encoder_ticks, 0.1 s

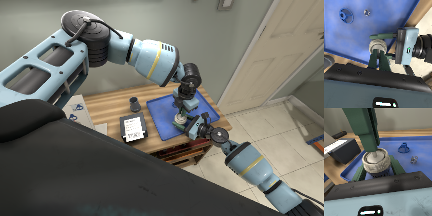R joints 55 19 -67 80 -68 22 -74, 496 86 48, 27 93 -25, 96 -27 0, 60. L joints 117 17 -119 89 -79 64 33, 496 75 112, -1 -1 -100, -56 -83 1, 8. Torso joints 472. Base. Head 23 52. Camera 139 29 585, 57 24 -78, 39 -92 0
2675,2270,1291,2959,1271,2293,1210,60,3377,2240,696,3060,1145,2778,2424,8,472,0,0,2048,2309,2635

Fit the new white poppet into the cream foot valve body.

2675,2270,1291,2960,1270,2293,1210,50,3369,2238,693,3057,1138,2771,2425,7,472,0,0,2048,2308,2634
